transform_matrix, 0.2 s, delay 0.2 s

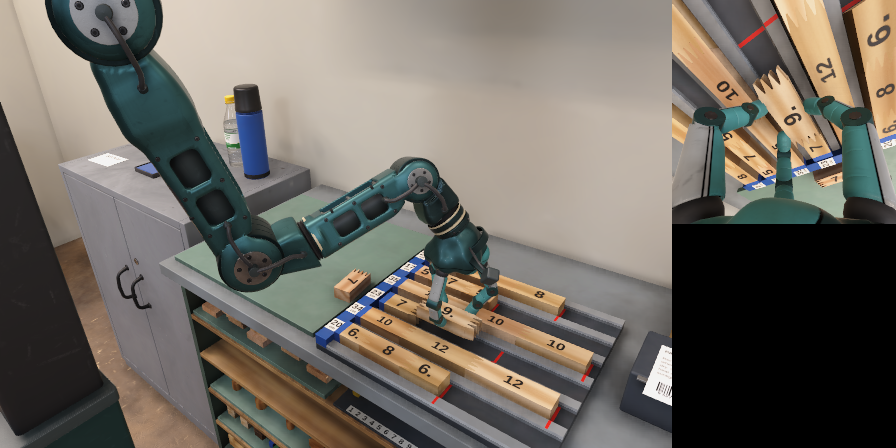R 426 -242 64, 0 0 -100, -51 86 0, 44, tips 0 -30 151, 29 17 152, -24 14 150. Base. Camera -181 -561 579, 64 61 -46, 67 -74 -5
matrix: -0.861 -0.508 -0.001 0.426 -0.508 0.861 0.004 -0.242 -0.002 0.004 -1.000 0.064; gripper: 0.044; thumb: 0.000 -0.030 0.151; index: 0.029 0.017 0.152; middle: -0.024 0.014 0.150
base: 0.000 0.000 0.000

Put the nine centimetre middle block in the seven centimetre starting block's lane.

matrix: -0.861 -0.509 -0.001 0.426 -0.509 0.861 0.000 -0.242 0.001 0.001 -1.000 0.060; gripper: 0.029; thumb: 0.000 -0.026 0.149; index: 0.018 0.011 0.148; middle: -0.019 0.010 0.148
